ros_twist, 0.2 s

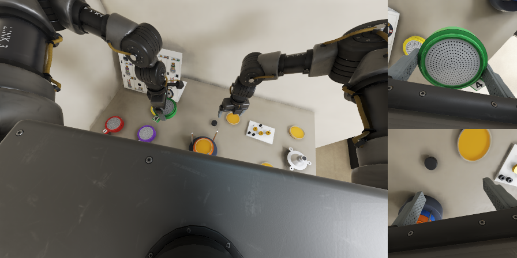R 481 -109 155, -1 0 -100, 29 -96 0, 102. L 403 208 245, 0 0 -100, -98 -17 0, 105. Base. Camera 108 11 755, 39 8 -92, 20 -98 0

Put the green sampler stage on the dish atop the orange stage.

right_twist: {linear: {x: 0.121, y: -0.102, z: -0.166}, angular: {x: 0.00, y: 0.00, z: 0.00}}
right_gripper: {position: 0.102}
left_twist: {linear: {x: -0.097, y: -0.193, z: 0.095}, angular: {x: 0.00, y: -0.03, z: -0.39}}
left_gripper: {position: 0.095}
cmd_vel: {linear: {x: 0.000, y: 0.000}, angular: {z: 0.00}}
